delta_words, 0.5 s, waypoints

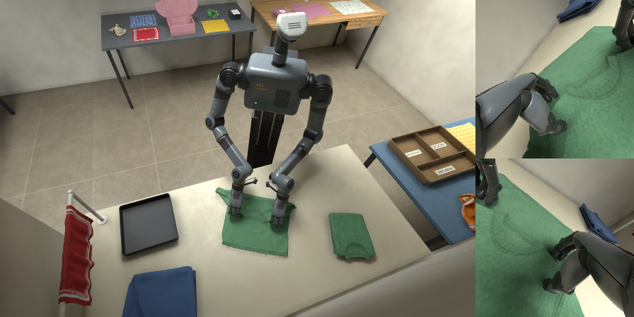R 47 1230 547, 0 100 -3, -19 -3 -98, 52, tips 17 13 123, 27 81 125, 6 81 125, -16 81 121. L 244 1228 501, -1 100 -3, 21 3 98, 52, tips 17 -13 124, 27 -80 124, 6 -81 124, -16 -81 121. Base. Camera 1252, 3 81 59, 100 -4 0

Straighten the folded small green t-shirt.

R right 1 down 1 away 5 close 28t501526495i499485498m500491499r500493500 L right 1 down 1 away 5 close 20t501489499i499508500m500505500r500507500 B500500500
